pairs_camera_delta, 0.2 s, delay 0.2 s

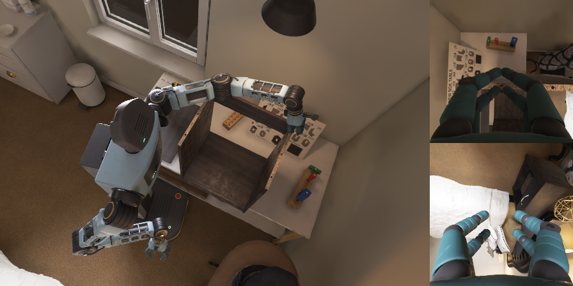R -286 554 1385, -17 79 59, 97 22 -1, 40, tips 19 -28 131, 19 28 131, -19 28 131, -19 -28 131. L 368 -60 1249, 29 54 79, -43 81 -39, 0, tips 19 7 130, 19 -7 130, -19 -9 131, -19 11 131. Base. Camera 2448, 8 -40 -91

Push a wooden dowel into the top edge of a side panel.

R: position x=+0 y=+0 z=+0 grip=+1 thumb thumb_x=+0 thumb_y=+0 thumb_z=+0 index index_x=+0 index_y=+0 index_z=+0 middle middle_x=+0 middle_y=+0 middle_z=+0 ring ring_x=+0 ring_y=-1 ring_z=+0 | L: position x=+0 y=+3 z=+7 rotation rx=+0.0 ry=+0.1 rz=-0.1 grip=+1 thumb thumb_x=+0 thumb_y=-1 thumb_z=+0 index index_x=+0 index_y=+3 index_z=-2 middle middle_x=+0 middle_y=+4 middle_z=-2 ring ring_x=+0 ring_y=-4 ring_z=-2 | base forward=+0 left=+0 turn_left=+0.0
